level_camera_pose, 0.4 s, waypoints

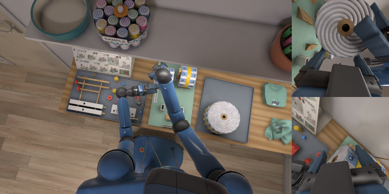R 65 1070 419, -11 86 50, 76 -25 60, 94. L 69 1108 306, 98 14 16, 14 -99 6, 94. Base. Camera 1312, 0 98 22, 100 0 0
R516768355489586550576475560094 L517777326598514516514401506094 B500500500

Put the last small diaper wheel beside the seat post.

R524776369485592536572485568094 L527781345597511523507402518094
